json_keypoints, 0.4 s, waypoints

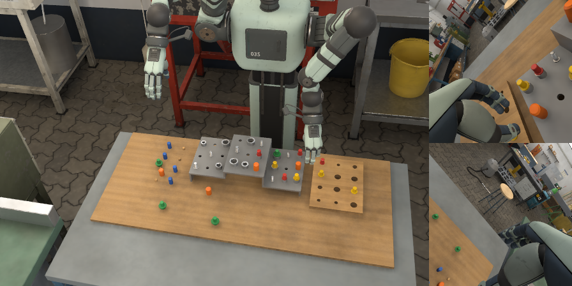R 504 -251 1253, 0 0 -100, 100 0 0, 81, tips 13 -10 103, 18 89 104, 3 90 105, -11 90 102. L 438 191 955, 1 -1 -100, -97 -23 -1, 25, tips 13 -20 105, 20 -58 106, 5 -58 105, -8 -34 55. Base. Camera 1514 213 2103, -67 -21 -71, -23 97 -7
{"right": {"points": [504.2, -250.8, 1373.2, 453.7, -250.8, 1253.3, 554.3, -250.8, 1253.1], "thumb": [12.5, -10.3, 103.3], "index": [17.8, 89.0, 104.3], "middle": [3.3, 89.6, 105.3], "ring": [-10.6, 89.9, 102.2]}, "left": {"points": [436.1, 192.4, 1074.7, 415.9, 186.2, 954.4, 460.0, 196.7, 955.0], "thumb": [12.6, -20.0, 104.6], "index": [19.6, -58.2, 105.6], "middle": [5.4, -57.7, 105.2], "ring": [-8.3, -34.0, 55.1]}, "base": [0.0, 0.0, 0.000]}

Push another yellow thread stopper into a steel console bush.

{"right": {"points": [503.2, -250.3, 1373.5, 452.8, -250.3, 1253.6, 553.4, -250.3, 1253.4]}, "left": {"points": [492.3, 342.7, 1045.1, 470.4, 337.8, 925.1, 515.0, 346.1, 925.2], "thumb": [12.7, -19.9, 104.6], "index": [19.7, -58.1, 105.7], "middle": [5.5, -57.9, 105.3], "ring": [-8.2, -34.1, 54.9]}, "base": [-0.1, 0.0, 0.000]}
